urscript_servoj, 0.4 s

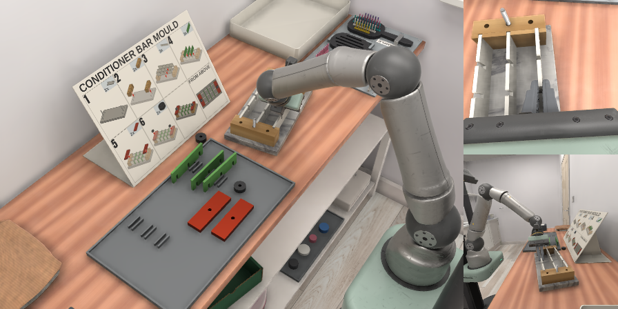R joints -4 21 -11 109 -48 48 105, 536 -180 60, 12 -62 -77, -98 -20 1, 5. Torso joints 366. Camera -25 836 1062, 41 -55 -72, -80 -60 0
servoj([-0.0703, 0.3729, -0.1927, 1.9099, -0.8344, 0.8316, 1.8318])
rq_move(242)
set_torso([0.366])

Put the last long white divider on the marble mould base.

servoj([-0.0716, 0.3770, -0.1949, 1.9137, -0.8383, 0.8244, 1.8382])
rq_move(255)
